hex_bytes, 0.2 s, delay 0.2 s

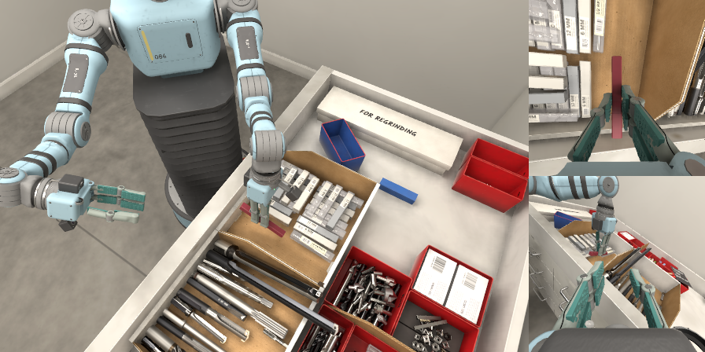R -283 612 313, 95 30 -6, 7 -40 -91, 42. L -15 747 361, -6 98 -19, -46 -20 -87, 15. Camera 839, -1 84 54, 100 1 0

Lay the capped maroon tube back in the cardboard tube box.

800800800800800800A627AD7E88AE8B28E987AFFF
